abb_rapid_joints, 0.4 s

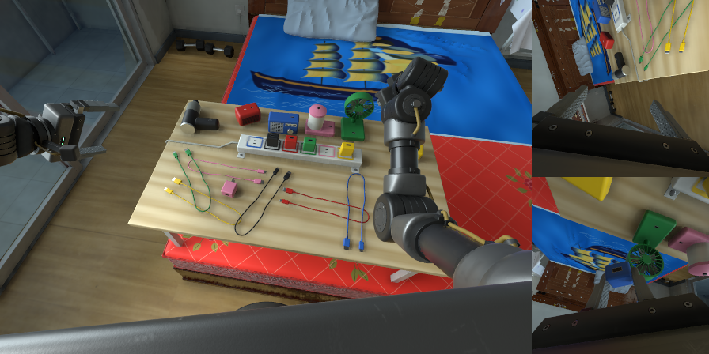R joints 35 7 8 87 24 -82 -52, 700 -426 937, 61 -18 -77, -17 92 -35, 37. L joints 70 71 -79 117 -33 -14 -16, 573 328 1008, 66 -43 -62, -35 55 -76, 110. Torso joints 766. Base. Head -5 57. Camera 120 -6 1449, 55 -5 -84, -9 -100 0
T_ROB_R: MoveAbsJ [34.9,6.6,8.5,87.0,23.8,-82.2,-52.1], vmax, fine, tool0;
T_ROB_R: g_MoveTo 37.3;
T_ROB_L: MoveAbsJ [70.0,71.3,-78.9,116.7,-33.0,-14.2,-16.2], vmax, fine, tool0;
T_ROB_L: g_MoveTo 110.0;
Set_torso [766.0];
Set_base [0.0,0.0,0.0];
Set_head [-5.2,56.8];

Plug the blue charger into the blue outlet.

T_ROB_R: MoveAbsJ [32.5,12.3,-10.9,99.1,15.8,-89.7,-57.8], vmax, fine, tool0;
T_ROB_R: g_MoveTo 26.0;
T_ROB_L: MoveAbsJ [70.0,71.3,-78.9,116.7,-33.0,-14.3,-16.2], vmax, fine, tool0;
